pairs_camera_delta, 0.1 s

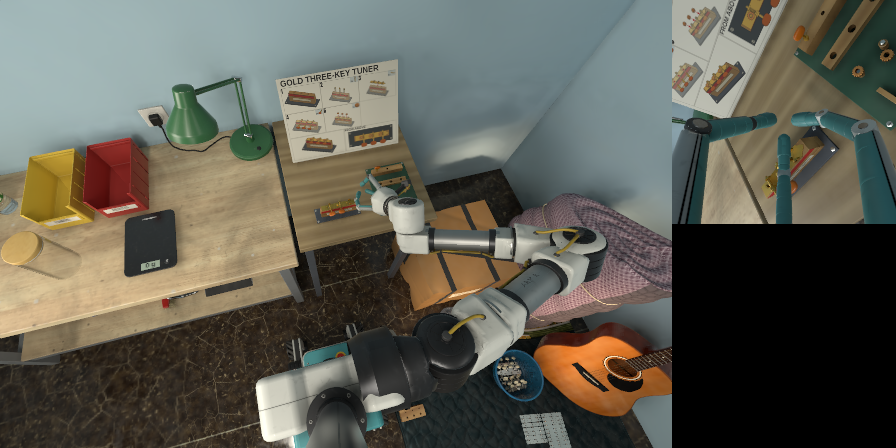R 91 -114 1095, -32 -31 89, 18 91 38, 19, tips 0 -16 199, 14 8 199, -14 8 199. Base. Camera 1052, 0 -41 -91

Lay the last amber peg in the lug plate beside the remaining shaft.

position x=+19 y=-29 z=+18 rotation rx=-13.6 ry=+3.4 rz=-0.9 grip=-1 index index_x=+0 index_y=-1 index_z=+0 middle middle_x=+0 middle_y=-1 middle_z=+0 | base forward=+0 left=+0 turn_left=+0.0
